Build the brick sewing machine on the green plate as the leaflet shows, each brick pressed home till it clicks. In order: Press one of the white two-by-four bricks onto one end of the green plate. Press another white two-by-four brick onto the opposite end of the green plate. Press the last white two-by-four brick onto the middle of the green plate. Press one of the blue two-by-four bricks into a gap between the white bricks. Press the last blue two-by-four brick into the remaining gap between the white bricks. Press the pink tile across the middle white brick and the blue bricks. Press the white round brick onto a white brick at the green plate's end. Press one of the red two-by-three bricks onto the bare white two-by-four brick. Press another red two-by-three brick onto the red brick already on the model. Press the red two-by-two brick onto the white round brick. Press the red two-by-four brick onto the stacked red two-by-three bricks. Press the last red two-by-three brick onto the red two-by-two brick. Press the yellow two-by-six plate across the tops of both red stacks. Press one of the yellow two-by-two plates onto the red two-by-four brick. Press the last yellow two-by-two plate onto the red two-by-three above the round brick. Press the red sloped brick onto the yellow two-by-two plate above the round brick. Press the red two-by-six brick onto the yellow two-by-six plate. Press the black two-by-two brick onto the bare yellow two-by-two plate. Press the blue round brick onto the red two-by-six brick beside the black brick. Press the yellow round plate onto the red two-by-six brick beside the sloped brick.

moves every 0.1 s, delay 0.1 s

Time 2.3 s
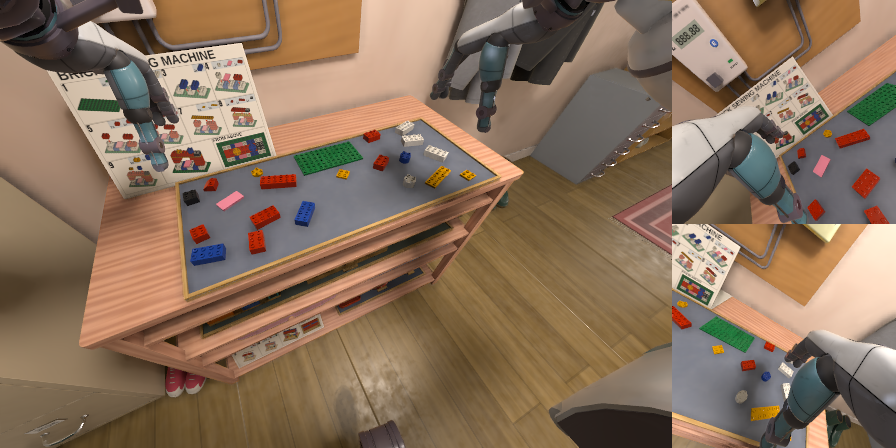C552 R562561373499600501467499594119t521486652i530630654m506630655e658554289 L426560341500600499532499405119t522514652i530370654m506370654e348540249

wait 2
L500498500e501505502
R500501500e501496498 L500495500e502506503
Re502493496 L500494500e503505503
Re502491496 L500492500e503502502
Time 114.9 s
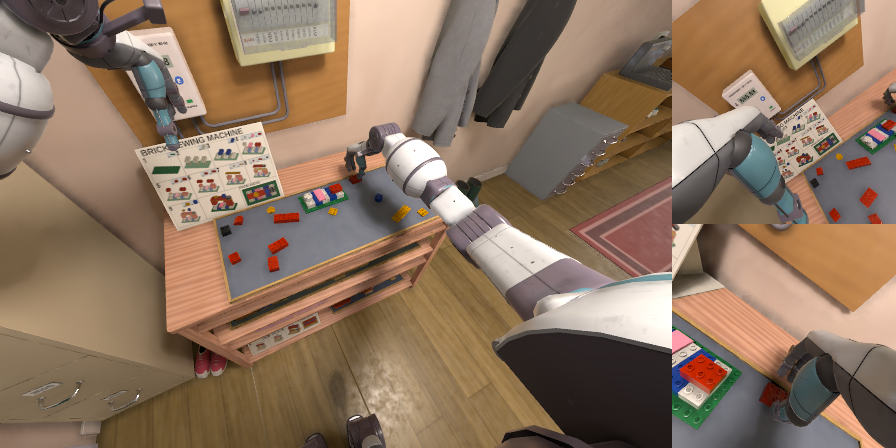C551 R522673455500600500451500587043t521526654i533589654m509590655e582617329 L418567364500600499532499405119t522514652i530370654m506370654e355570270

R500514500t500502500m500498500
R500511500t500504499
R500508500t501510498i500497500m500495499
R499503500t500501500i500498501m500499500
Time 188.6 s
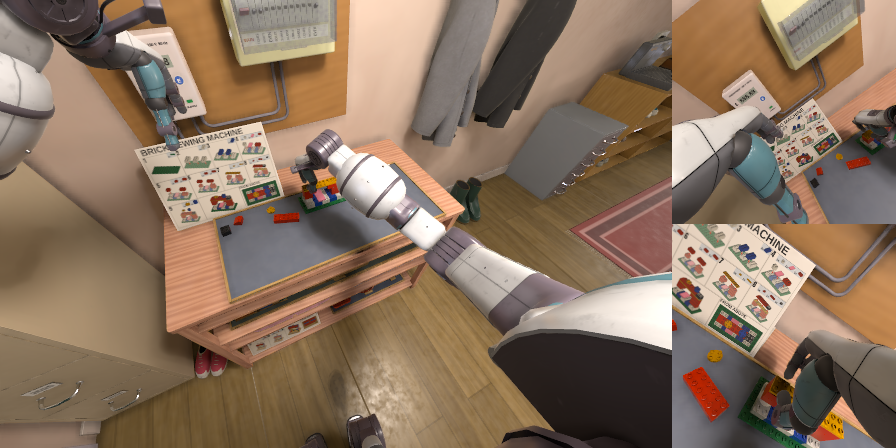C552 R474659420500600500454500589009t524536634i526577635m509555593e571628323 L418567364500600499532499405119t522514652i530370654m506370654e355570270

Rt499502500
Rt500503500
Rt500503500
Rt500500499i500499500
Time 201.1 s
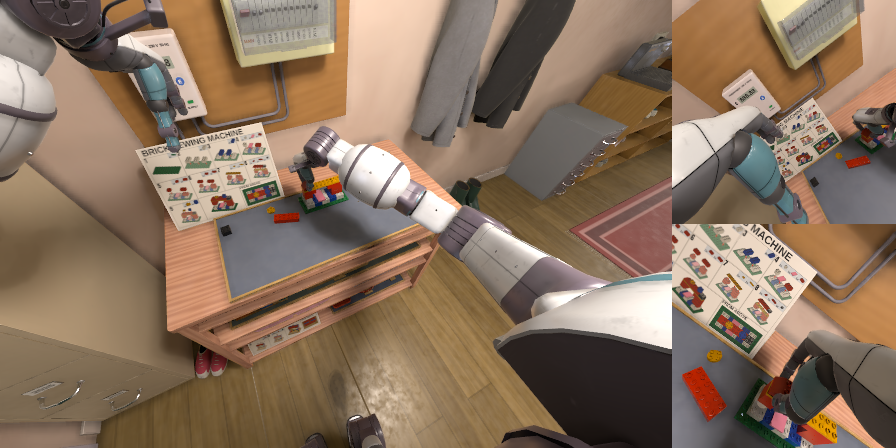C551 R473655421503600502452499588012t523536652i526581654m509555579e578617331 L418567364500600499532499405119t522514652i530370654m506370654e355570270

R501503500500508501500
R502503500500506501500
hold
R501505500
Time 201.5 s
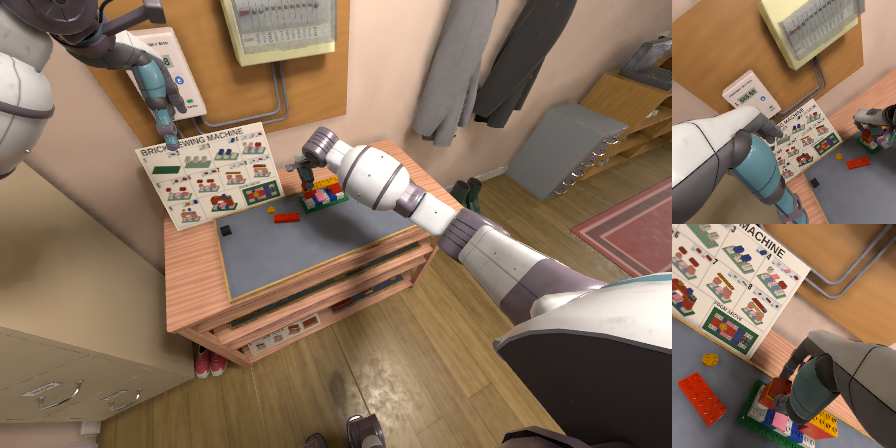C551 R473656421501600503459498591011t521537652i527581654m509555579e577619330 L418566364500600499532499405119t522514652i530370654m506370654e355570270

R501507500
R501511500t506532489
R501516500
R501520500
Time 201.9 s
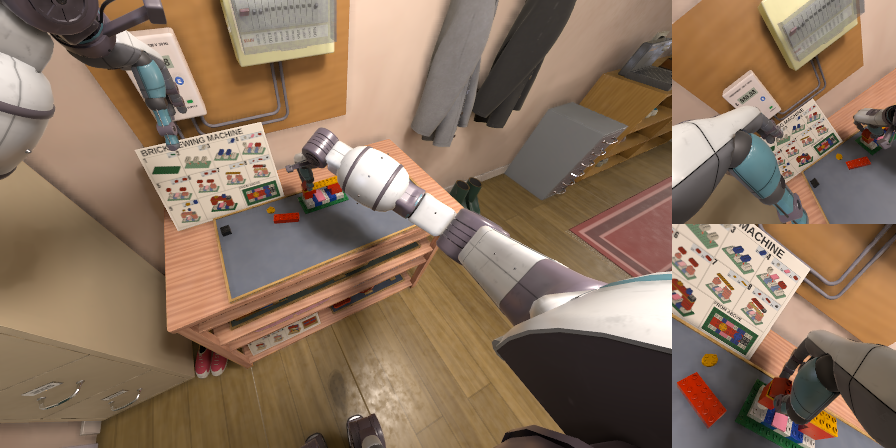C551 R473656421501600503458498591011t521537652i527581654m509555579e577619330 L418567365500600499532499405119t522514652i530370654m506370654e355570271

R501523500t504532489
R501524500
hold
hold
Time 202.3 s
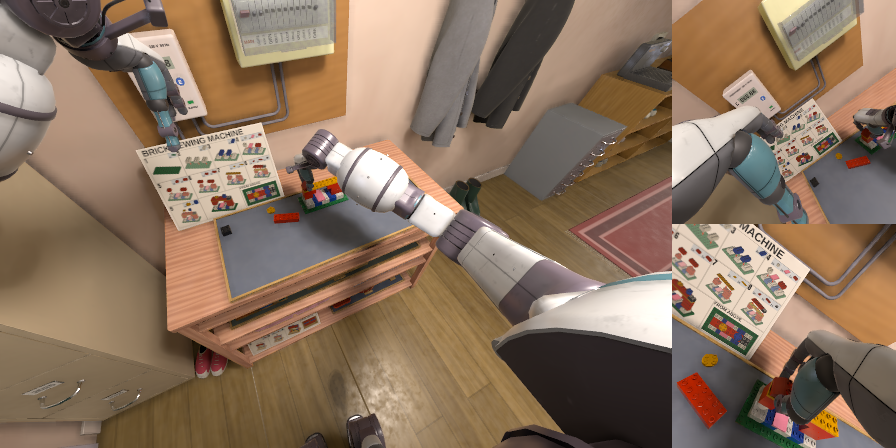C551 R473657422501600504459497591011t520537652i526581654m509555579e576619331 L418567365500600499532499405119t522514652i530370654m506370654e355570271

hold
R501512501t504524492i502476492e503500501
R501503501t501508498i500492498e503497503
R501501501499500499500t500499500i500499500
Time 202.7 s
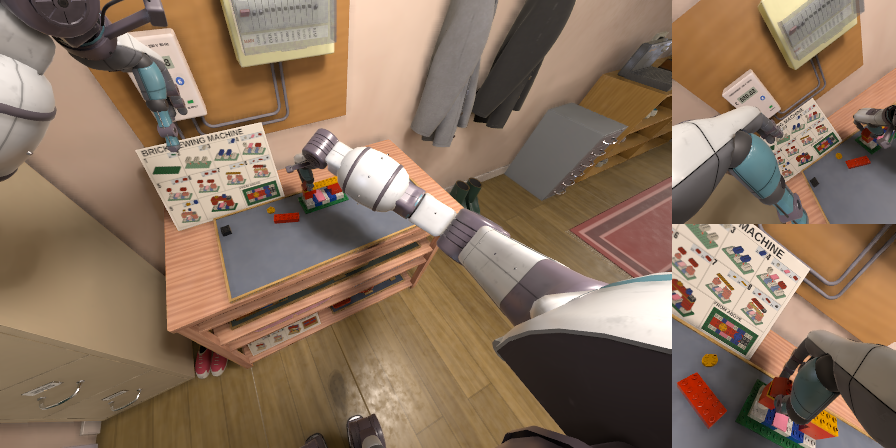C551 R473655421501600503459498591012t520536652i526582654m509555579e577618330 L418567364500600499532499405119t522514652i530370654m506370654e355570270

R501500500i500501500
R501499500t500500499
R501497500t502504500i497498500m500499514
Rt503517497i499484496m500499511
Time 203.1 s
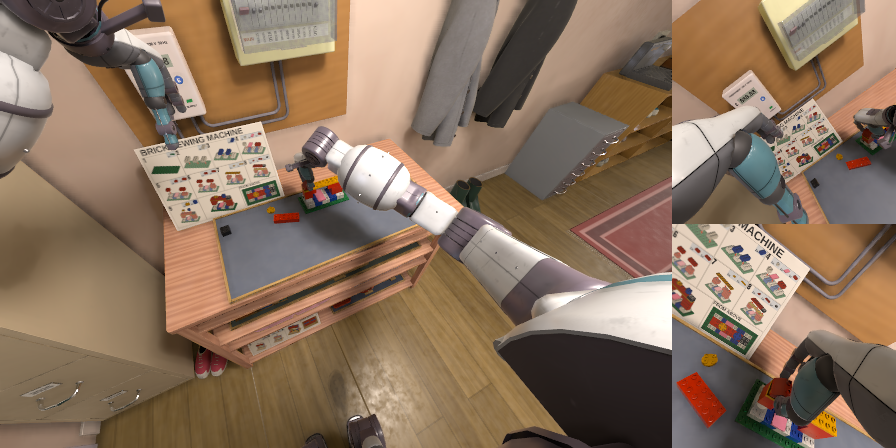C551 R473654420502600503459498591014t520535652i525584654m509554582e577618330 L418566364500600499532499405119t522514652i530370654m506370654e355569270

R500500500t504529491i502471490m500500505
Rt504532489i505468488m500500496
Rt504532488i506467487
Rt504532488m500500496
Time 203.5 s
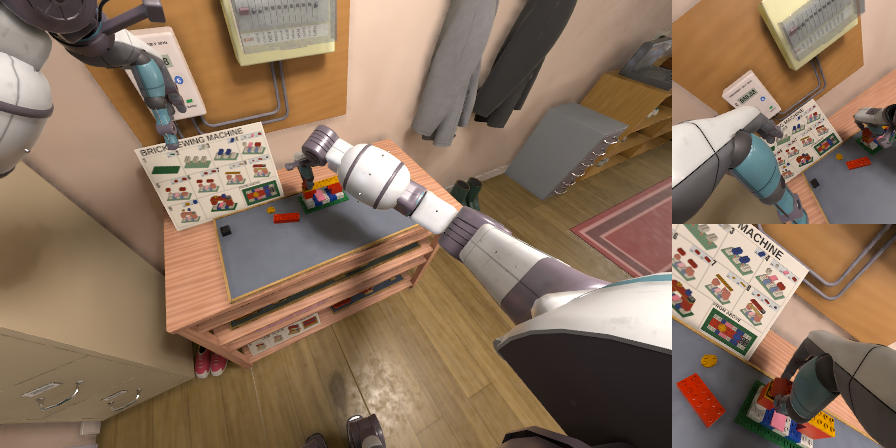C552 R473654420502600503459498591011t520537652i525582654m509554585e577618330 L418566364500600499532499405119t522514652i530370654m506370654e355569270

Rm500500496
Rm500500496
hold
Rm500501497
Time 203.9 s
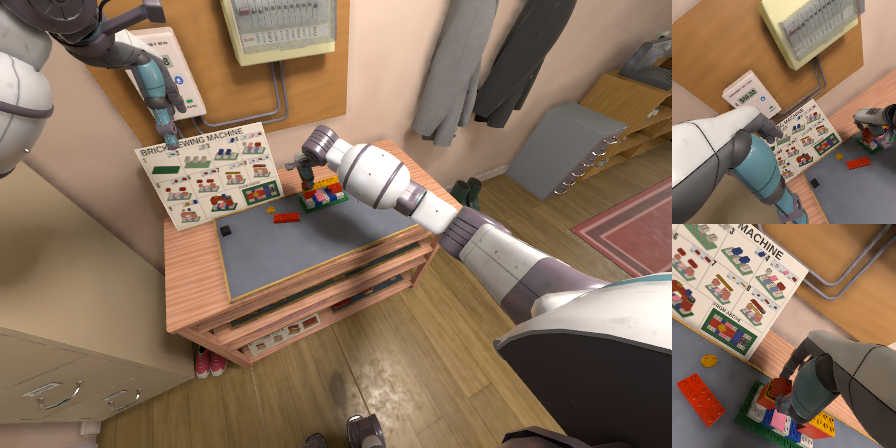C552 R473654420502600503459498591010t518537652i527582654m509554581e577618330 L418566364500600499532499405119t522514652i530370654m506370654e355569270

hold
R500502500
R500503499
hold
hold
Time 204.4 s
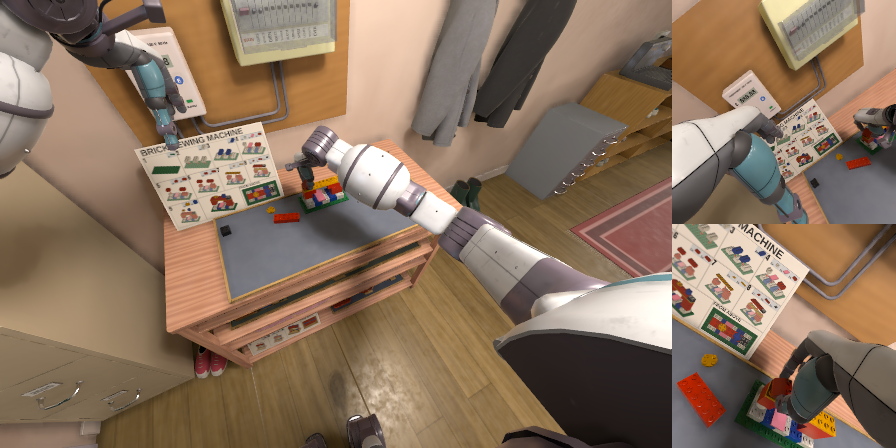C552 R473655420502600503459498591011t518537652i527582654m509555579e577618330 L418566364500600499532499405119t522514652i530370654m506370654e355570270

hold
R500503500
R500506500500501500500
R500505499500506501500
R499504498501511502500t508532488m500501500
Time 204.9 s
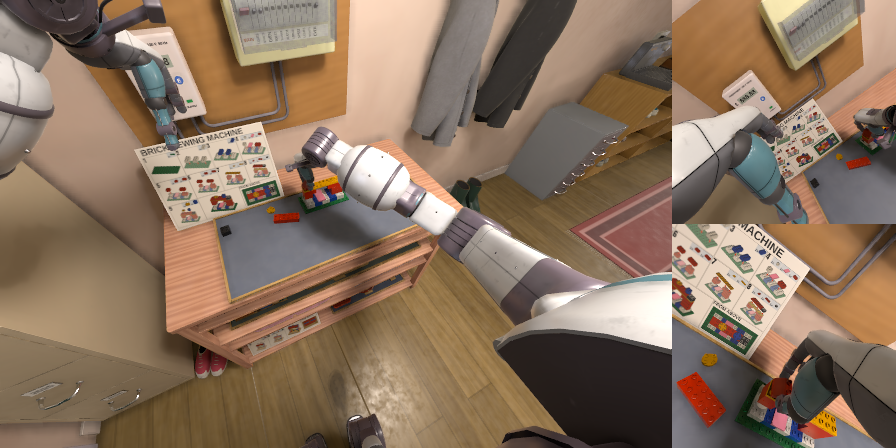C551 R473656420501600503462498592011t518537652i527581654m509555579e577619329 L418566364500600499532499405119t522514652i530370654m506370654e355570270

R498504497501514502500
R498503497501513501500
R498503498501508500500
R500503498500503500500
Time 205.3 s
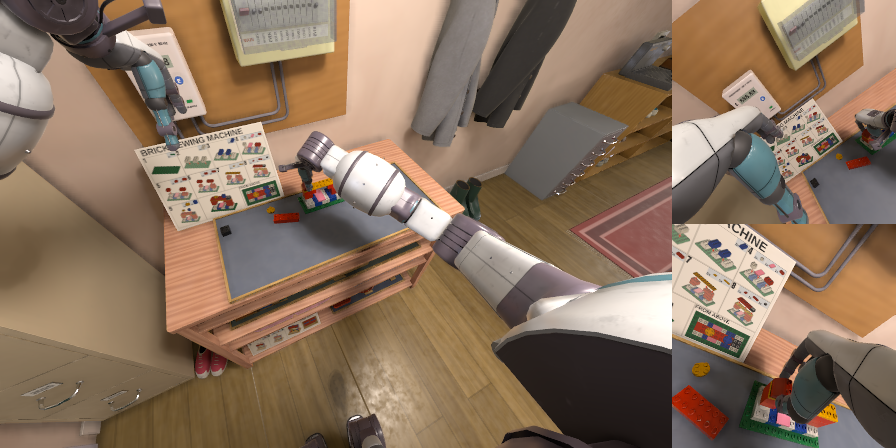C551 R473656420499600505478495597011t518537652i527581654m509556579e574622327 L418567364500600499532499405119t522514652i530370654m506370654e355570270

R501503499
R502503500
R502502501
R501502502
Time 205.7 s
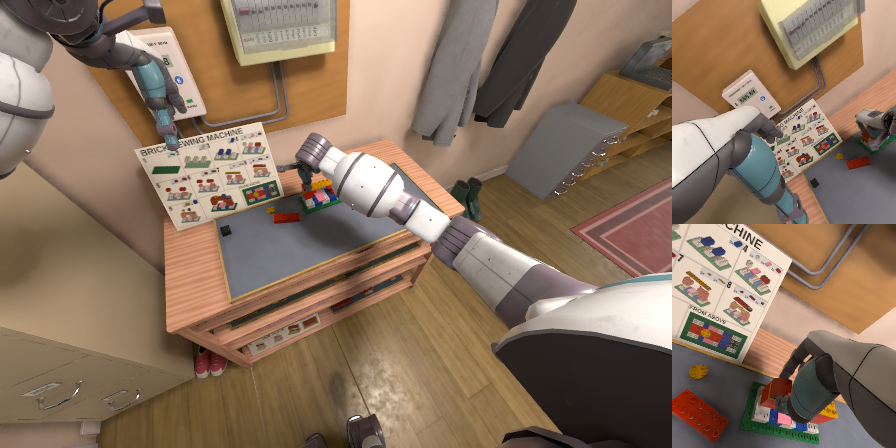C551 R473656420499600504478495598011t519537652i527582654m509556579e574622327 L418567364500600499532499405119t522514652i530370654m506370654e355570270

R500502502
R499502502t508533488i502468488
R499502501
R498502500
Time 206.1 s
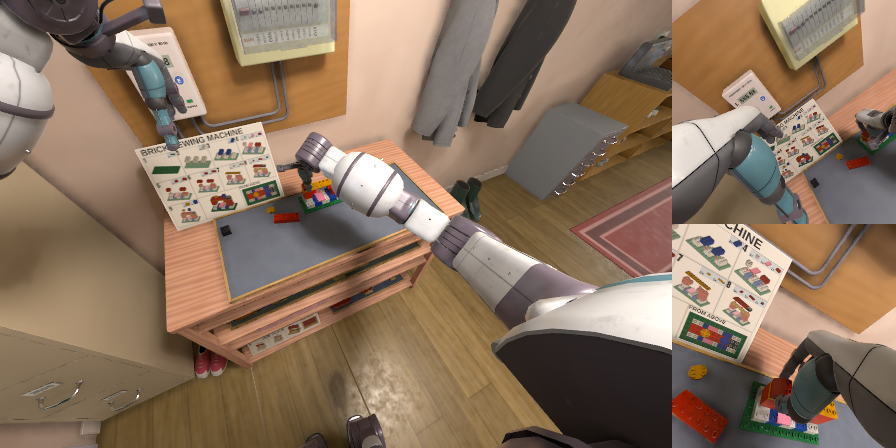C551 R473656420499600504478496598011t518537652i525582654m509556579e574622328 L418567364500600499532499405119t522514652i530370654m506370654e355570270

R499502499
R500503498
R501504499
R501506499
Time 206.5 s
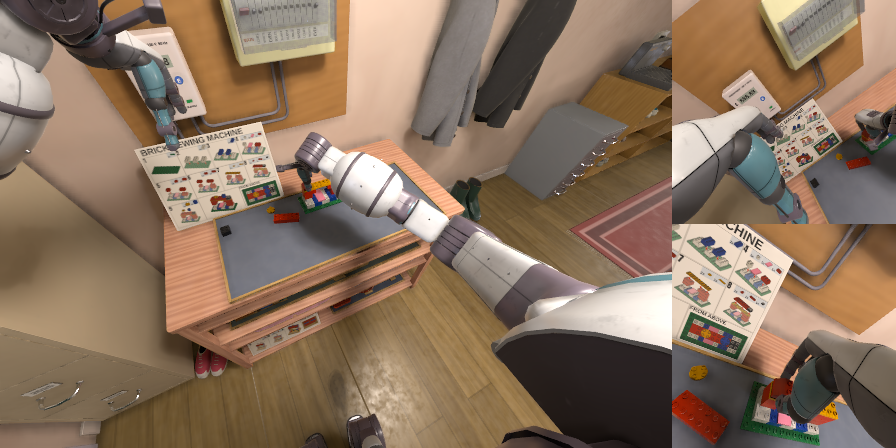C552 R472656420499600505478495597011t518537652i524582654m509556579e574622327 L418567364500600499532499405119t522514652i530370654m506370654e355570270

R501510499
R501515500
R501517500
R501519499t507532488e501503497
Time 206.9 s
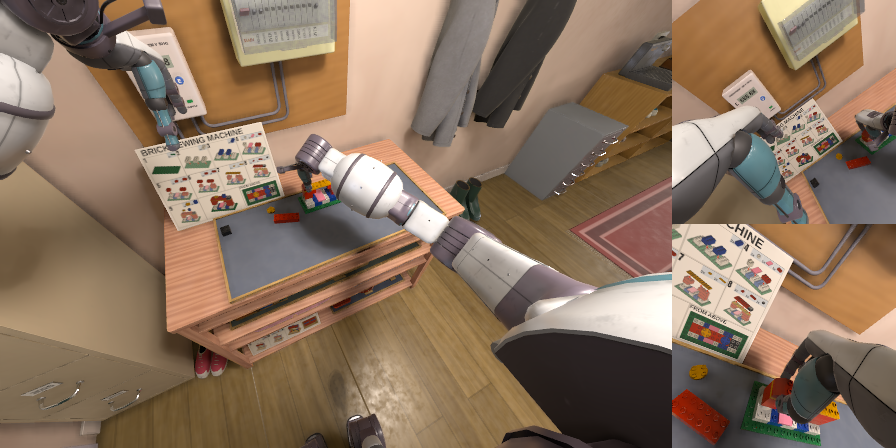C551 R472657421499600505478495597011t518538652i524582654m509556579e573623328 L418567365500600499532499405119t522514652i530370654m506370654e355570271

R501520500
hold
hold
hold
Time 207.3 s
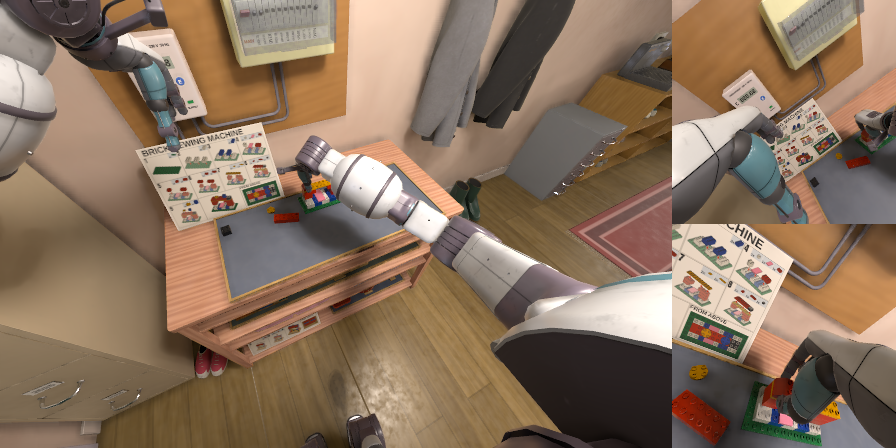C551 R472657421499600506478494597011t517538651i524582654m509556579e573623328 L418567365500600499532499405119t522514652i530370654m506370654e355570271

R502511500t506524492i503475492
R502503500t502508498i501491498
R501502500t500499500i500499500
Ri501500500
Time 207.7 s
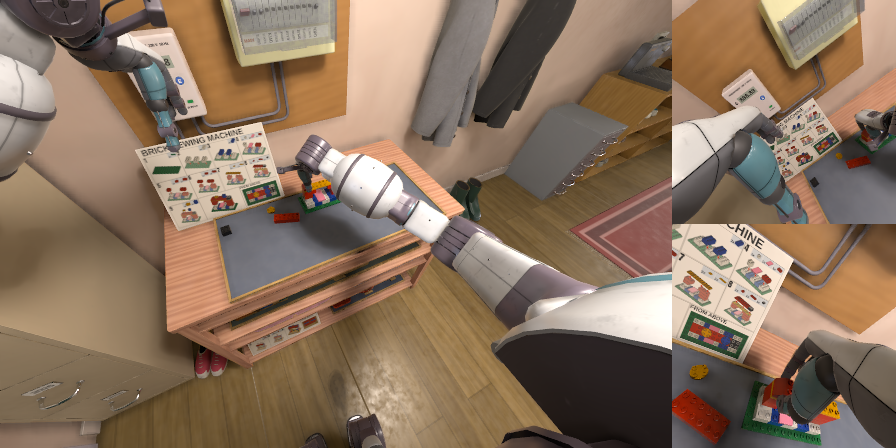C551 R473657420499600505478495597012t517537652i524583654m509556579e574622327 L418567364500600499532499405119t522514652i530370654m506370654e356570270

R502501500t501500500i500501500
R501499500t501500500
R501493500t500498500i499502500
R500486500t500496500i499503500
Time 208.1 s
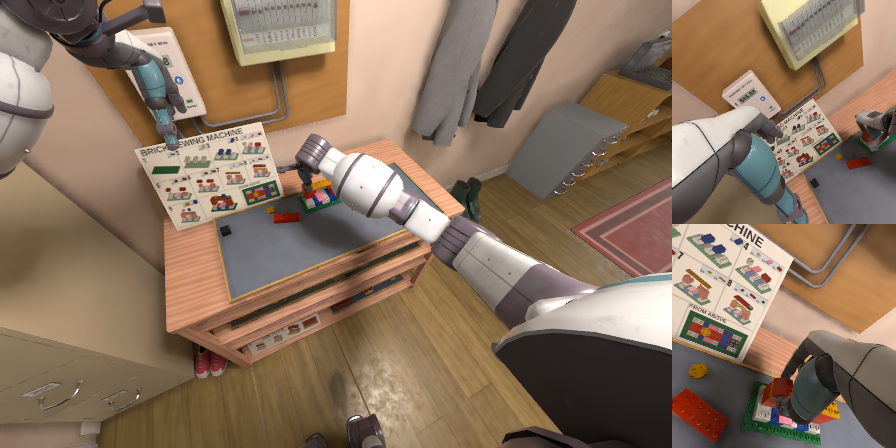C551 R473656420499600504478496598015t517535652i523585655m509556579e574622327 L418566364500600499532499405119t522514652i530370654m506370654e355570270

R500483500
R500485500t502495501m500499504
R500491500t503496501m500500507
Rt503497501m500500507
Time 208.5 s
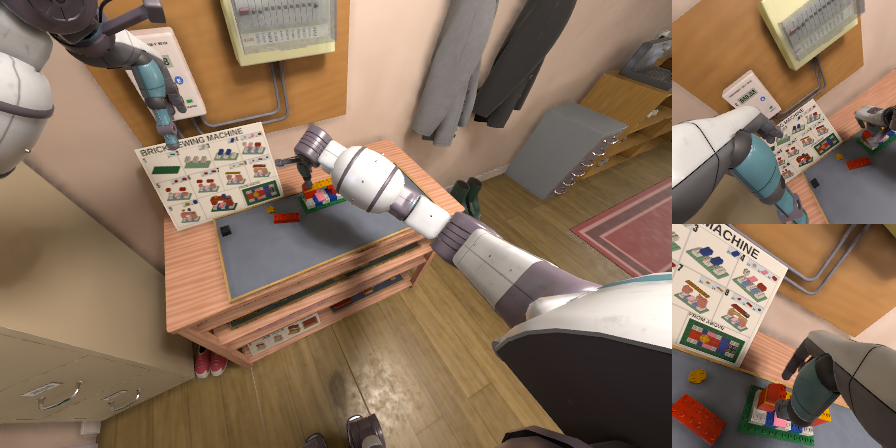C551 R473649420499600504479495598021t518530652i523588655m509555581e574620329 L418566364500600499532499405119t522514652i530370654m506370654e355570270

R500502499t502498501m500500507
Rt502499500m500499506
Rt501500500i499500500m500499505
Rt501496501i500506502m499500508
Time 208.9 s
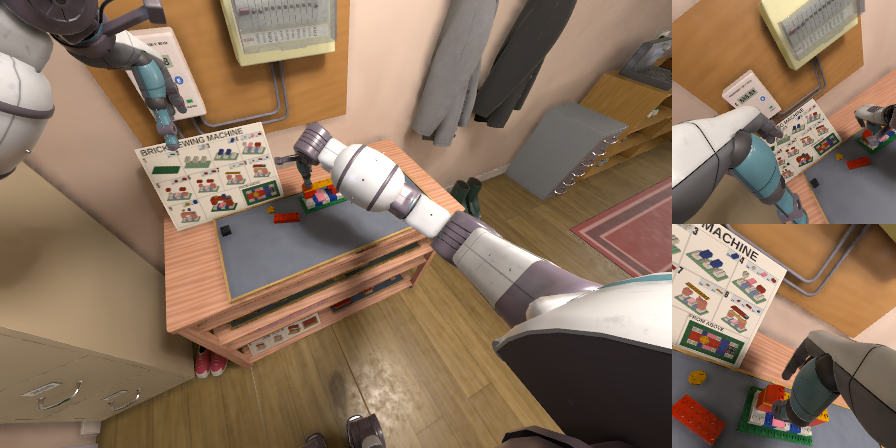C552 R473649420499600504478496598023t521528653i523588655m509555591e574620329 L418567364500600499532499405119t522514652i530370654m506370654e355570270

Rt500483502i500520502m499502524
R500501500t501472502i507532501m497526551
Rt500465498i510531498m497565554
Rt501474496i509520497m501564535
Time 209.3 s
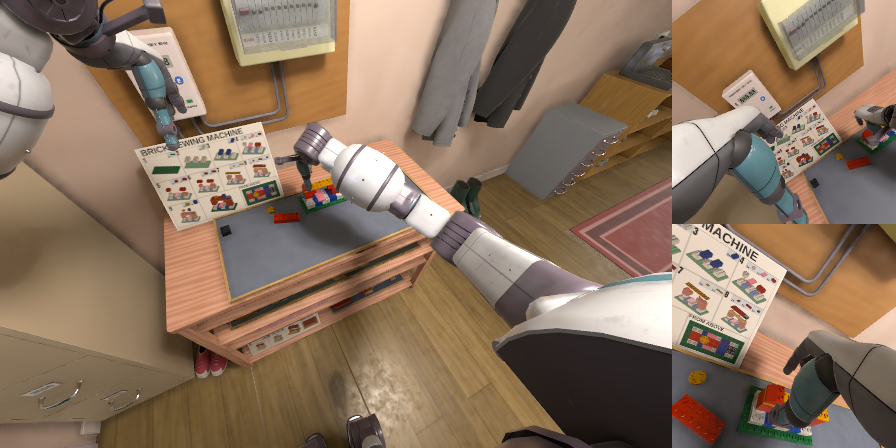C552 R473649420499600504478496598065t521506656i526615657m506567633e574620329 L418567364500600499532499405119t522514652i530370654m506370654e355570270

Ri505510497m503548510
Rm503521501
Rm501510500
Ri501503499
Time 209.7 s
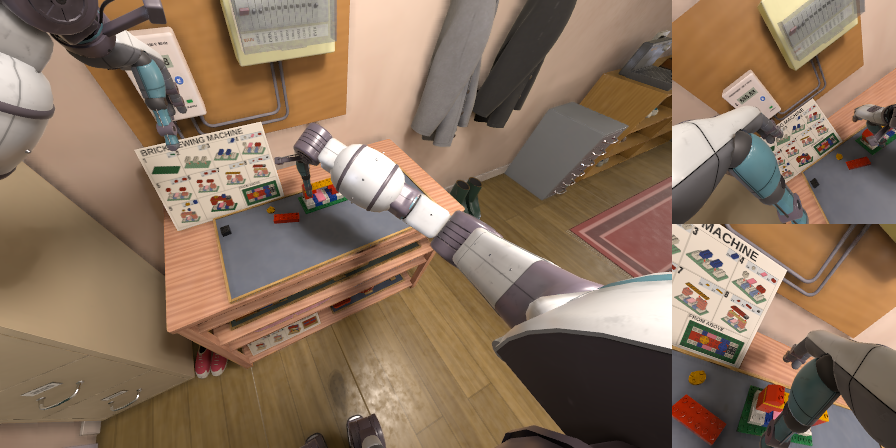C552 R473649420499600504478496598119t522486652i533626655m509629655e574620329 L418567364500600499532499405119t522514652i530370654m506370654e355570270

Rt499505502i501501500m500500499
R500499500t499511502i501498500m500496500
R500496500t500513502i500494500m500493500
R498494498t500513500i500491500m500490500
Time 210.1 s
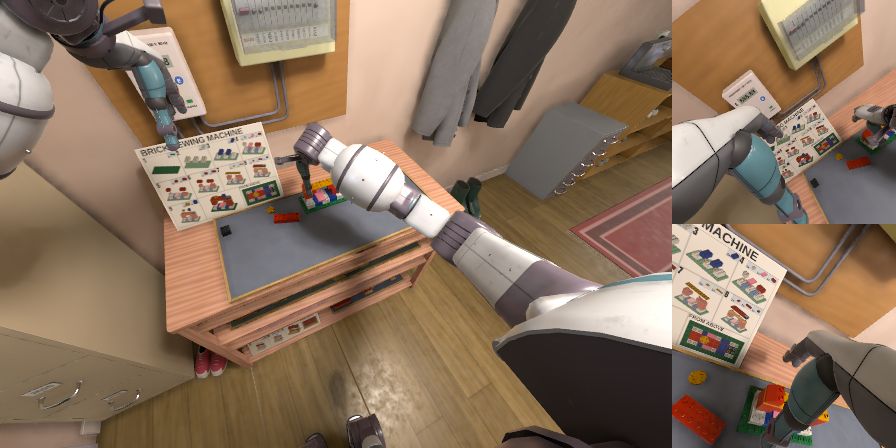C552 R473649420499600504478496598112t521494653i534625655m509628655e574620329 L418567364500600499532499405119t522514652i530370654m506370654e355570270

R497494496t500510500i500490500m501489500
R494496494500501500500t500509500i500490500m501489500
R491498492t500509500i500490500m500489500
R489501489499501500500t500510500i500490500m500489500e494501501
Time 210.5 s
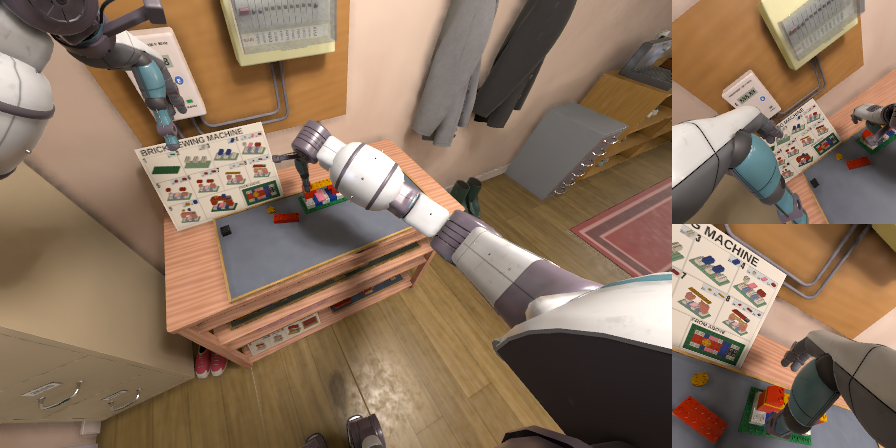C552 R471647418499600504479496598085t521507654i534612655m509614655e572620329 L418567364500600499532499405119t522514652i530370654m506370654e355570270

R488503488t500510500i500490500m500489500
R488505488499501500500t500509500i500490500m500489500
R487506488499502500500t500508500i500490500m500489500
R488507488t500508500i500489500m500489500
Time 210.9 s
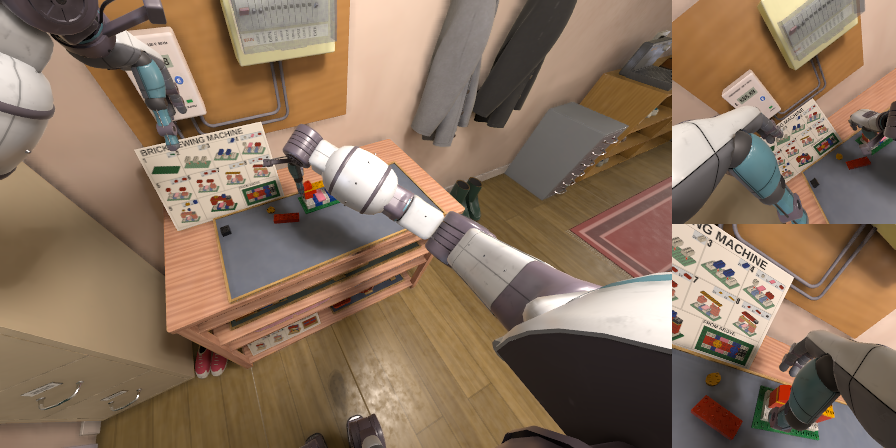C552 R465648412499600503481497598057t521520654i534597655m509598655e569622329 L418567364500600499532499405119t522514652i530370654m506370654e355570270

R488508488500502500500t500502500i500495500m500495500
R488509488t500502500i500496500m500495500
R488509488499501500500t500499500i500498500m500499500
R489509489499502499500t500509499i500494499m500495499
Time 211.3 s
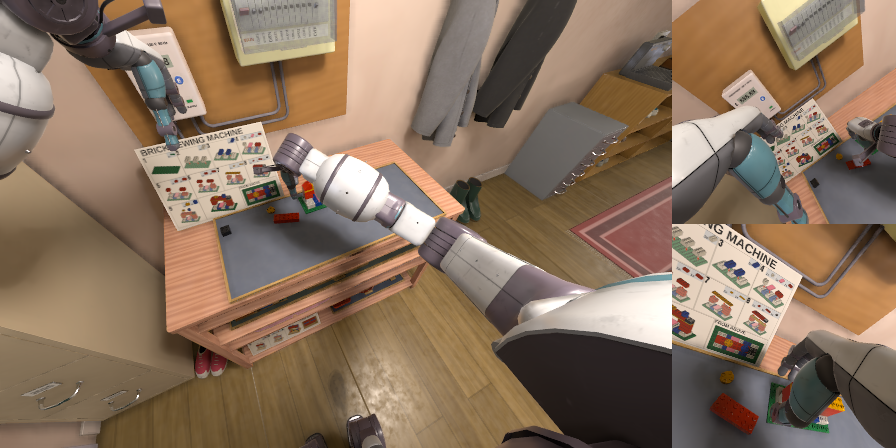C552 R461651408499600503483497599047t521523654i534591655m509591655e565625327 L418567364500600499532499405119t522514652i530370654m506370654e355570270

R490510490t500502500i500499500m500499500
R490512490499501500500t500502500i500501500
R491512491499502500500
R491514491e494504496
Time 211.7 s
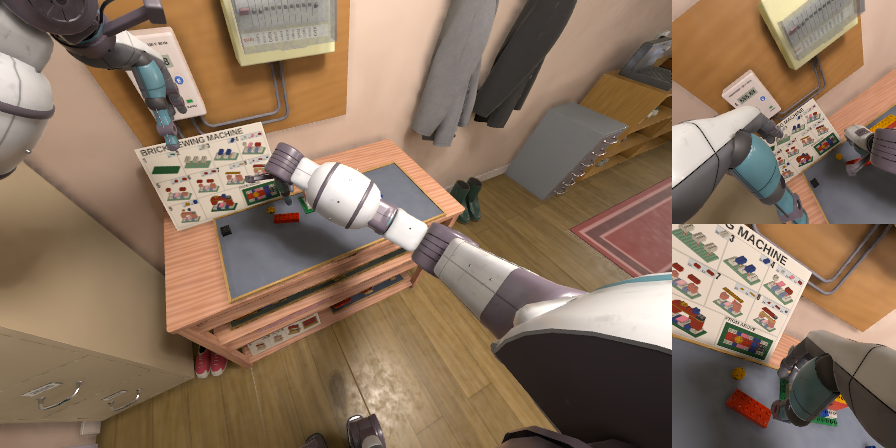C552 R456657403500600501486499599042t521527653i534589655m509589655e561627325 L418567364500600499532499405119t522514652i530370654m506370654e355570270

R492515492500501500500e496504496
R494516494499501500500
R495516495499502501500
R496515497
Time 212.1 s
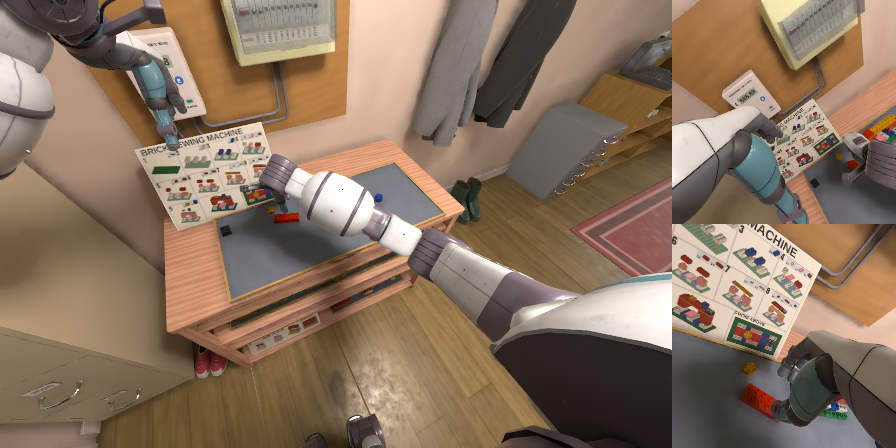C551 R453662400500600500488500599042t521527653i534590655m509590655e559629323 L418567364500600499532499405119t522514652i530370654m506370654e355570270

R498514497500501500500
R499513498
R499511499
R499509500
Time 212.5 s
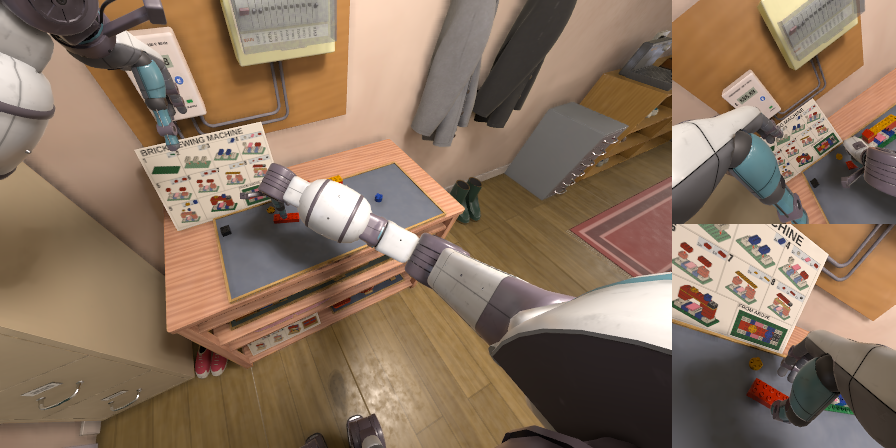C552 R452668399500600500489500599042t521527653i534590655m509590655e558631321 L418567364500600499532499405119t522514652i530370654m506370654e355570270

R500506500
R500504500
hold
R500500500
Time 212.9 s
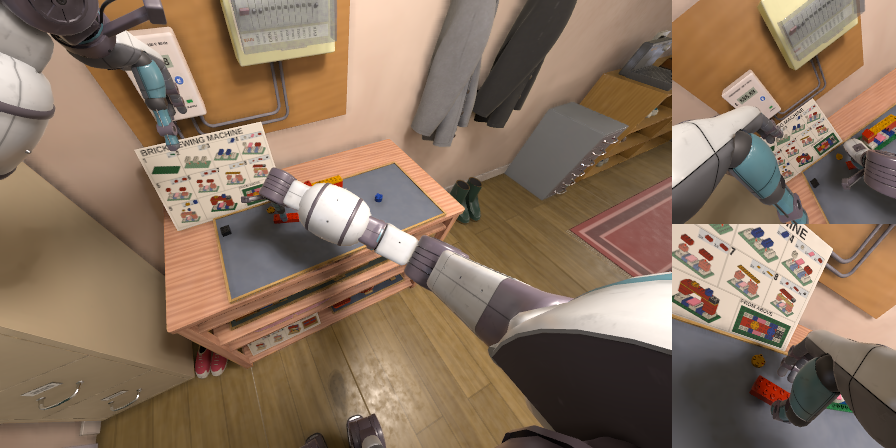C552 R452671399500600500489500599042t521527653i534590655m509590655e558632320 L418567364500600499532499405119t522514652i530370654m506370654e355570270

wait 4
R500499500
hold
R500499500
hold
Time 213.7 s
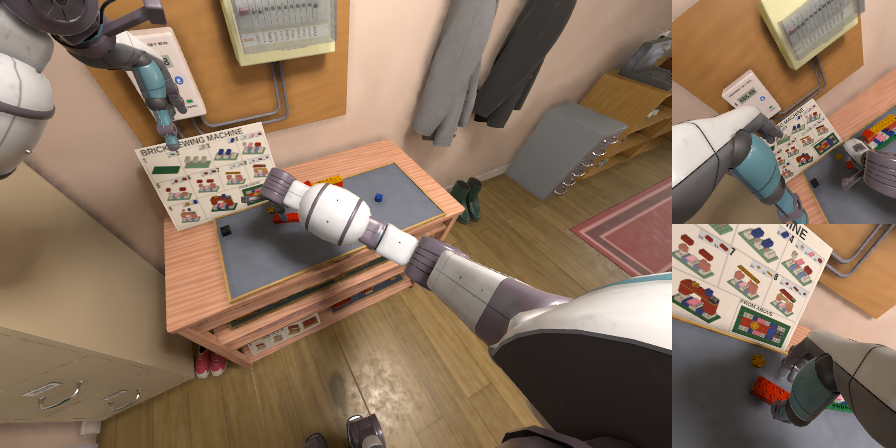C552 R452670399500600500489500599042t521527653i534590655m509590655e558632320 L418567364500600499532499405119t522514652i530370654m506370654e355570270

hold
R501505501500501500500
R501511501
R501515500
R500514500t500502500i500497500m500498500e501501499
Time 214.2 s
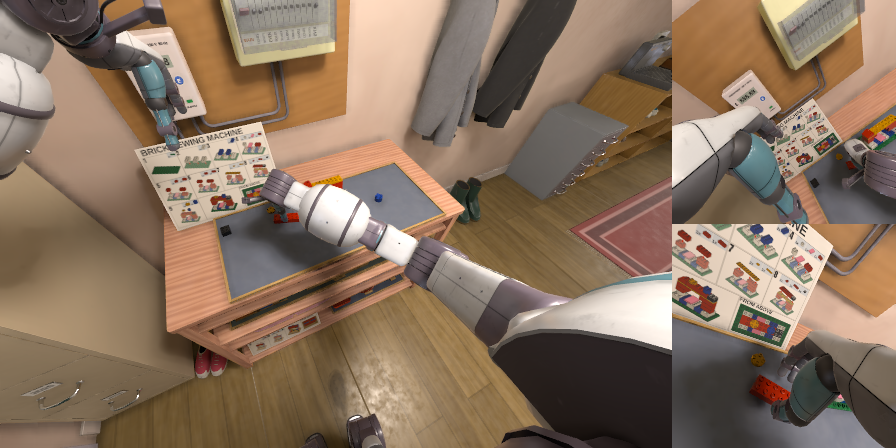C552 R452673399500600500490500599042t521527653i534590655m509590655e558633319 L418567364500600499532499405119t522514652i530370654m506370654e355570270

R500512500t500504499
R500507500t501510498i500495499m500495499
R500504500t500501500i500499500m500499500
Rt500498501i500501500
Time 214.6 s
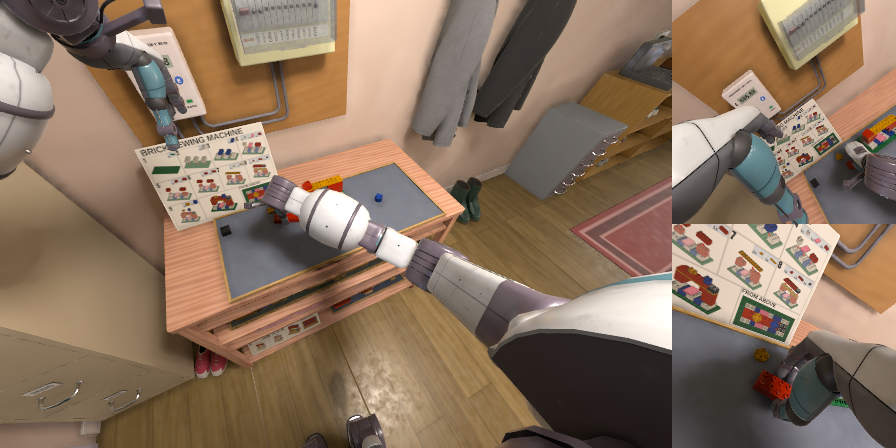C552 R452677399500600500490500599032t522533652i534585654m509586654e558633319 L418567364500600499532499405119t522514652i530370654m506370654e355570270

hold
Rt499500500i500498500m500498500
Rt500505500i500495500m500495500
Rt500506500i500495500m500495500
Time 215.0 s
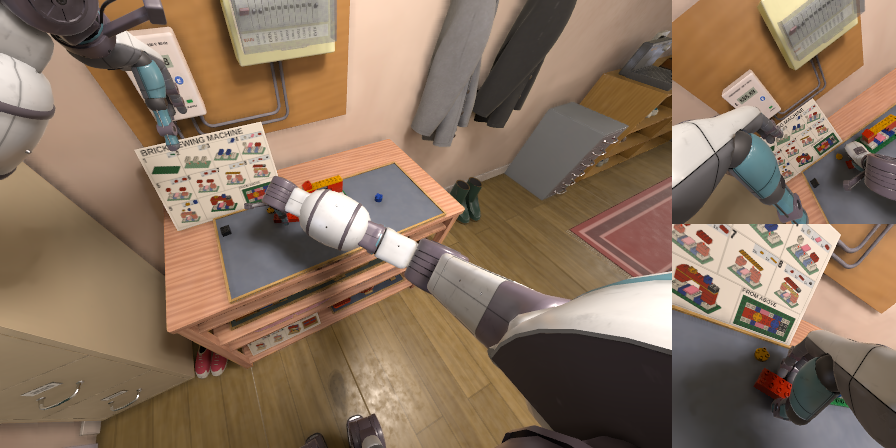C552 R452678399500600500490500599033t521531653i534585655m509585655e558633319 L418567364500600499532499405119t522514652i530370654m506370654e355570270

Rt500505500i500495500m500495500
Rt500501500i500499500m500499500
Rt501513496i499493498m500494497
Rt503527491i498487496m499488495
Rt504536486i498483494m499484493
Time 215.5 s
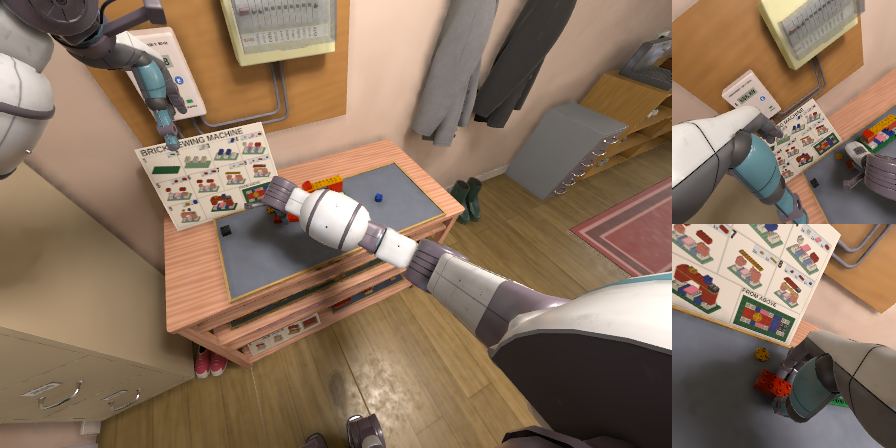C552 R452678399500600500490500599026t522535653i533582655m509582654e558633319 L418567364500600499532499405119t522514652i530370654m506370654e355570270

R500498500t504534487
R501487500i498482494m499483493
R501473501500499500500
R504459504500496500500
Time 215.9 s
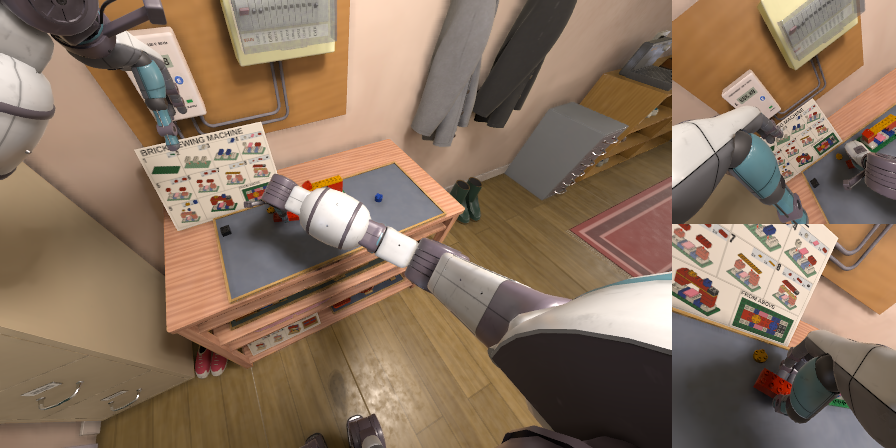C552 R453672399499600501489499599025t522536653i534582654m509582654e559632320 L418567364500600499532499405119t522514652i530370654m506370654e355570270

R508451507499493500500e511482517
R514449512499492500500e516478520
R521453517499492499500e520478519
R529462523499492499500e524479516
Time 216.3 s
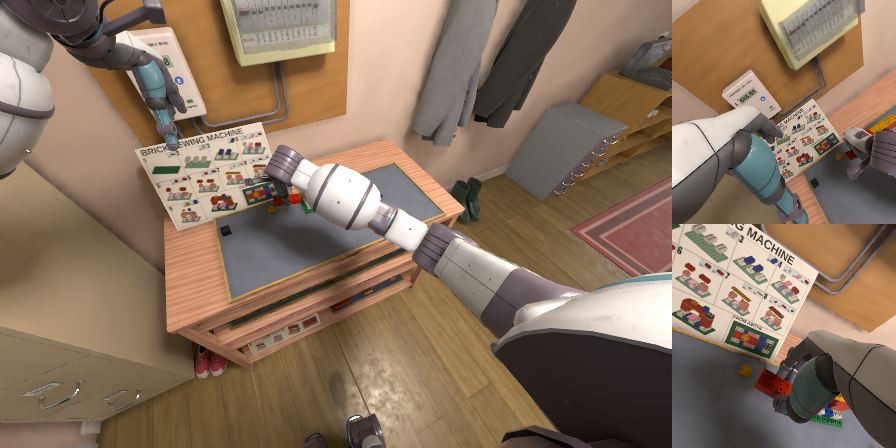C551 R458652404500600500479500598025t522536653i534582654m509582654e565624327 L418567364500600499532499405119t522514652i530370654m506370654e355570270

R535469529500492500500e528479513
R539477532500492500500
R541486533499492500500
R542496534499492500500
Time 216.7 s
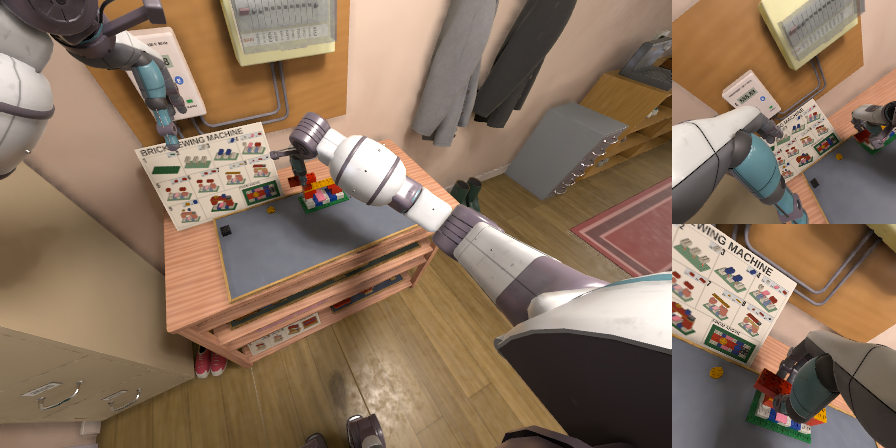C551 R477641419501600499465501594025t522536653i534582654m509582654e577616332 L418567364500600499532499405119t522514652i530370654m506370654e355570270

R539504532500492500500
R527515522500495500500
R513521511500497501500
R504516503
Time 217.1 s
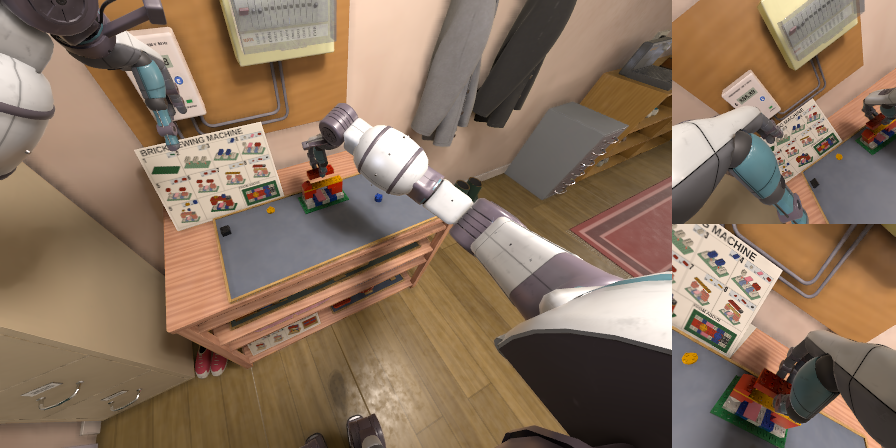C552 R486647427500600499458501591025t522536653i534582654m509582654e584614331 L418567364500600499532499405119t522514652i530370654m506370654e355570270

R501505500501500500500
hold
hold
R502503500501500501500
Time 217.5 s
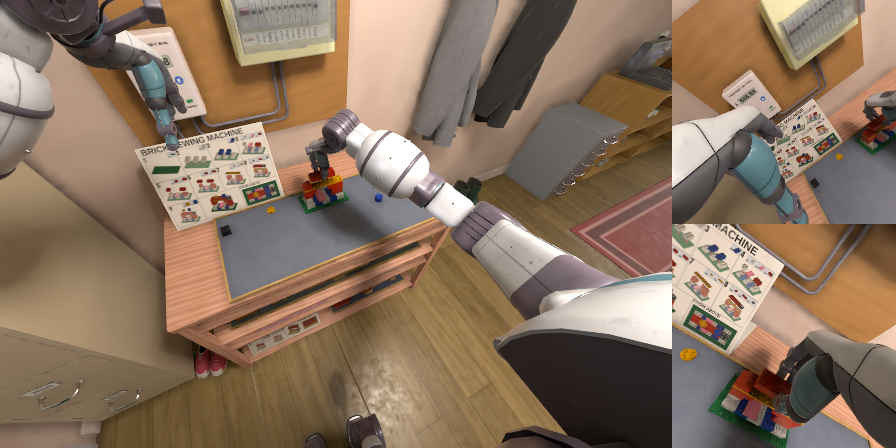C551 R487648427500600499459501591025t522536653i534582654m509582654e584614331 L418567364500600499532499405119t522514652i530370654m506370654e355570270

R503505499502499502500
R502508499501499502500
R500509500
R499511500
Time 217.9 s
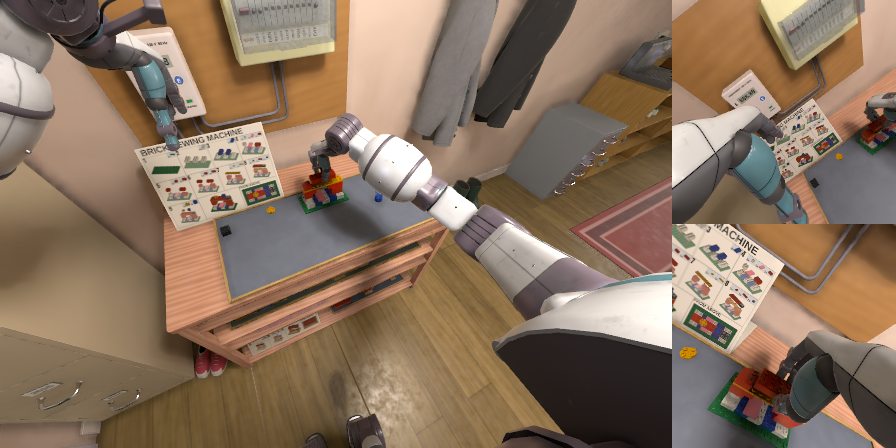C552 R487651427498600501458498591025t522536653i534582654m509582654e586616329 L418567364500600499532499405119t522514652i530370654m506370654e355570270

R499512499
R499509499
R500504500
R500502500
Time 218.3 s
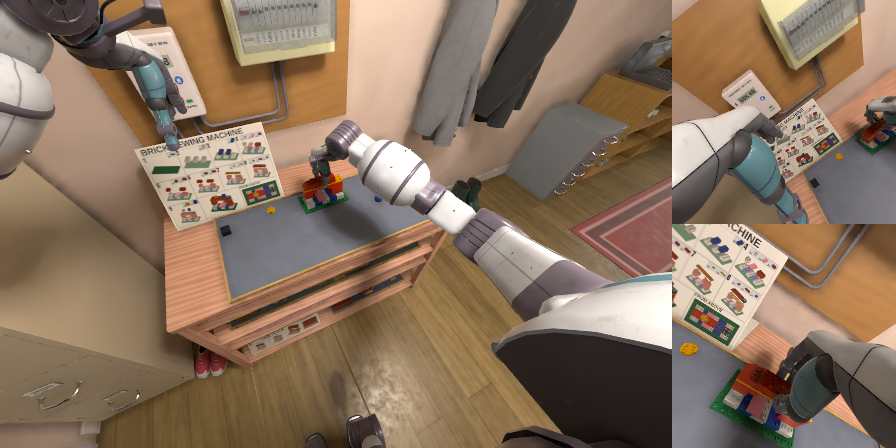C552 R487654426498600501458498591025t522536653i534582654m509582654e586617328 L418567364500600499532499405119t522514652i530370654m506370654e355570270

R500502500
R500503500
R499505500
R500510500e502501499
R500516500500500500500e502502498
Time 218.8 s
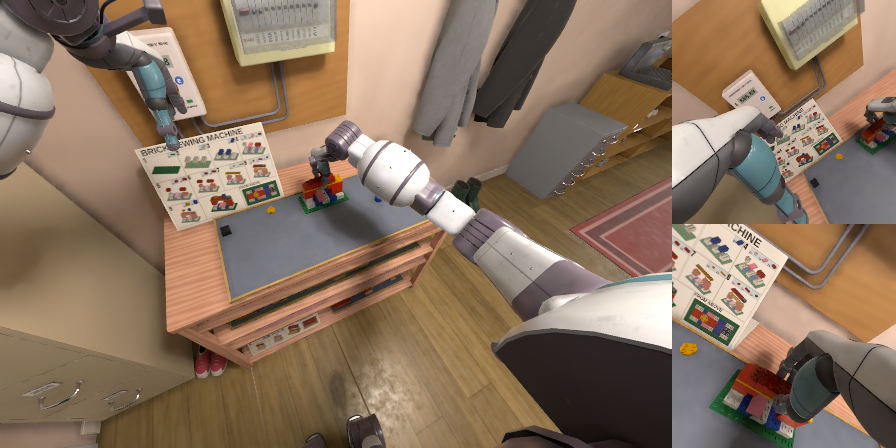C551 R487655427498600501458498591025t522536653i534581654m509581654e586617328 L418567364500600499532499405119t522514652i530370654m506370654e355570270

R500521500
R500525500
R500526500
hold
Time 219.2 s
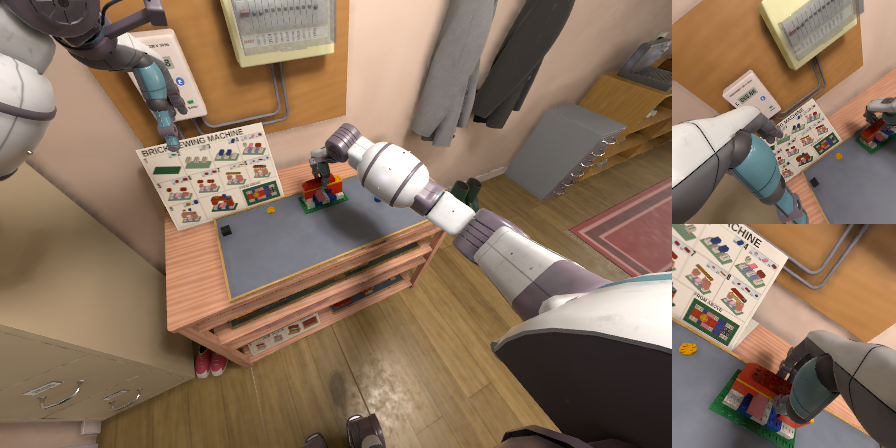C551 R487656428497600503458497591025t521535652i534581654m509581653e585618329 L418567365500600499532499405119t522514652i530370654m506370654e355570271

hold
hold
R501511499t503527492i498487497m499488497
R501502499t501509498i499496499m500496499
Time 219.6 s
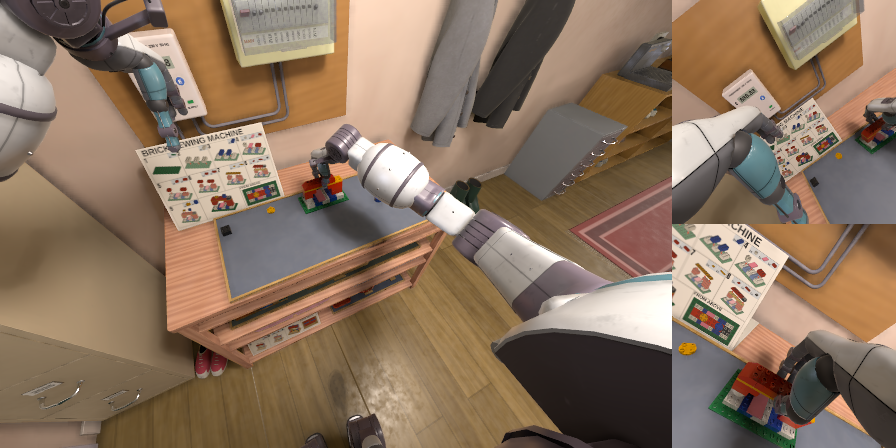C551 R487656427497600502458497591025t521535652i533581654m509581653e586617328 L418567364500600499532499405119t522514652i530370654m506370654e355570270

R500501500t500499500i500499500m500499500
Rt500499500i500500499m500500499
R500500499i500501500
R500497499
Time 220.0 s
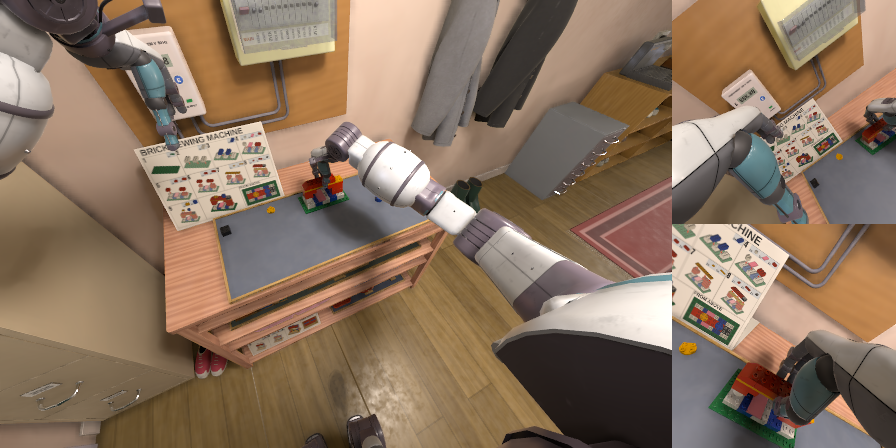C552 R487655426498600501458498591029t521533653i533583654m509582653e586617328 L418566364500600499532499405119t522514652i530370654m506370654e355570270

R498487499t500499500i500501500m500501500
R493477497t500494500i500505500m500506500
R476479489t500493500i500507500m500507501
R459491479t500495500i500505500m500505501
